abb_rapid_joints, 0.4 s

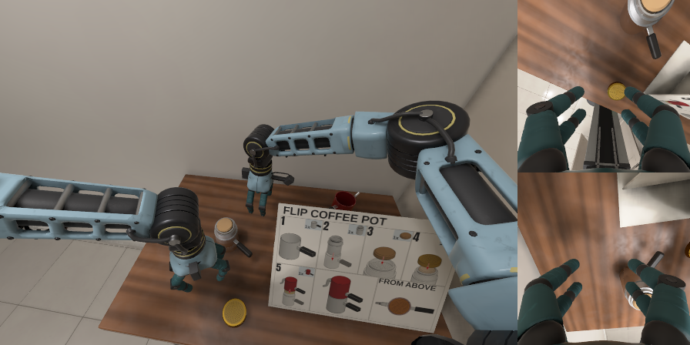R joints 100 24 -119 80 -76 68 79, 535 -121 151, 0 0 -100, -88 48 0, 65, tips 19 -40 131, 19 41 131, -19 40 131, -19 -40 131. L joints 109 27 -117 123 -85 66 6, 344 59 174, 0 0 -100, 10 -100 0, 53, tips 18 35 131, 19 -34 131, -19 -34 132, -19 34 131. Torso joints 818. Base. Camera 135 -18 663, 71 -17 -69, -23 -97 0
T_ROB_R: MoveAbsJ [100.3,23.9,-118.7,79.6,-75.7,68.0,79.2], vmax, fine, tool0;
T_ROB_R: g_MoveTo 64.7;
T_ROB_R: Set_thumb [19.1,-40.4,131.2];
T_ROB_R: Set_index [18.6,40.5,130.9];
T_ROB_R: Set_middle [-18.6,40.4,130.8];
T_ROB_R: Set_ring [-18.6,-40.4,130.7];
T_ROB_L: MoveAbsJ [108.8,27.0,-116.8,122.8,-85.0,66.1,6.3], vmax, fine, tool0;
T_ROB_L: g_MoveTo 53.5;
T_ROB_L: Set_thumb [18.5,35.5,131.4];
T_ROB_L: Set_index [18.6,-34.2,131.0];
T_ROB_L: Set_middle [-18.6,-34.3,131.6];
T_ROB_L: Set_ring [-18.6,34.3,131.0];
Set_torso [818.0];
Set_base [0.0,0.0,0.0];

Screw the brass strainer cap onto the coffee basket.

T_ROB_R: MoveAbsJ [101.8,35.7,-120.4,84.2,-77.5,68.0,72.0], vmax, fine, tool0;
T_ROB_R: g_MoveTo 64.4;
T_ROB_R: Set_middle [-18.6,40.8,130.7];
T_ROB_R: Set_ring [-18.6,-40.7,130.7];
T_ROB_L: MoveAbsJ [99.1,15.2,-121.3,119.6,-97.1,60.6,62.6], vmax, fine, tool0;
T_ROB_L: g_MoveTo 68.7;
T_ROB_L: Set_thumb [18.5,42.6,131.1];
T_ROB_L: Set_index [18.6,-42.4,130.8];
T_ROB_L: Set_middle [-18.6,-42.5,131.4];
T_ROB_L: Set_ring [-18.6,42.5,130.8];
Set_base [0.2,0.2,0.0];
